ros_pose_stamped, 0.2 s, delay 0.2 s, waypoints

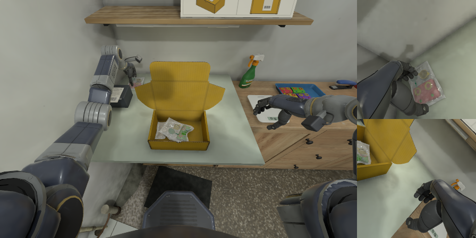R 367 -306 147, 13 5 -99, 90 42 14, 52, tips 15 14 124, 21 80 125, 4 80 125, -13 81 122, -27 80 112. L 741 295 52, 1 0 -100, -100 -9 -1, 73, tips 14 -2 124, 21 -91 125, 4 -91 125, -12 -92 122, -28 -92 108. Base. Camera 73 1 512, 62 1 -79, 2 -100 0
right_pose: {position: {x: 0.3674, y: -0.3062, z: 0.1473}, orientation: {x: 0.537, y: 0.841, z: 0.056, w: 0.039}}
right_gripper: {position: 0.0515}
right_thumb: {thumb_x: 0.0153, thumb_y: 0.0135, thumb_z: 0.1243}
right_index: {index_x: 0.0210, index_y: 0.0801, index_z: 0.1251}
right_middle: {middle_x: 0.0038, middle_y: 0.0800, middle_z: 0.1251}
right_ring: {ring_x: -0.0128, ring_y: 0.0811, ring_z: 0.1217}
right_little: {little_x: -0.0269, little_y: 0.0798, little_z: 0.1115}
left_pose: {position: {x: 0.7406, y: 0.2946, z: 0.0520}, orientation: {x: -0.737, y: 0.676, z: -0.002, w: 0.004}}
left_gripper: {position: 0.0735}
left_thumb: {thumb_x: 0.0144, thumb_y: -0.0024, thumb_z: 0.1240}
left_index: {index_x: 0.0212, index_y: -0.0909, index_z: 0.1253}
left_middle: {middle_x: 0.0042, middle_y: -0.0908, middle_z: 0.1252}
left_ring: {ring_x: -0.0125, ring_y: -0.0915, ring_z: 0.1215}
left_little: {little_x: -0.0279, little_y: -0.0925, little_z: 0.1080}
base: {forward: 0.0000, left: 0.0000, turn_left: 0.000}

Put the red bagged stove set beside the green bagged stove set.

right_pose: {position: {x: 0.3677, y: -0.3068, z: 0.1470}, orientation: {x: 0.535, y: 0.842, z: 0.056, w: 0.039}}
right_gripper: {position: 0.0524}
right_thumb: {thumb_x: 0.0153, thumb_y: 0.0137, thumb_z: 0.1243}
right_index: {index_x: 0.0205, index_y: 0.0807, index_z: 0.1254}
right_ring: {ring_x: -0.0128, ring_y: 0.0812, ring_z: 0.1217}
right_little: {little_x: -0.0269, little_y: 0.0840, little_z: 0.1096}
left_pose: {position: {x: 0.7585, y: 0.2990, z: 0.0160}, orientation: {x: -0.737, y: 0.676, z: -0.015, w: 0.015}}
left_gripper: {position: 0.0546}
left_thumb: {thumb_x: 0.0151, thumb_y: -0.0131, thumb_z: 0.1240}
left_index: {index_x: 0.0211, index_y: -0.0816, index_z: 0.1253}
left_middle: {middle_x: 0.0042, middle_y: -0.0820, middle_z: 0.1252}
left_ring: {ring_x: -0.0124, ring_y: -0.0826, ring_z: 0.1215}
left_little: {little_x: -0.0278, little_y: -0.0797, little_z: 0.1090}
base: {forward: 0.0007, left: 0.0001, turn_left: 0.000}
